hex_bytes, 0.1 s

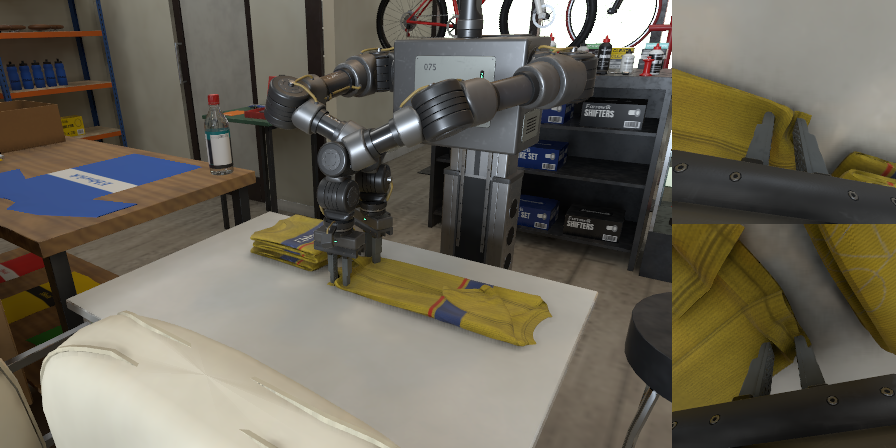R 79 544 1139, -1 100 0, -50 -1 87, 25. L -6 543 1018, 0 100 0, -86 0 51, 23. Base. Camera 560, -1 37 93, 100 3 0

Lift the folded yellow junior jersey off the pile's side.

8007EB7FF7FC7F4800DC48007ED7FF800800800DD7800800800
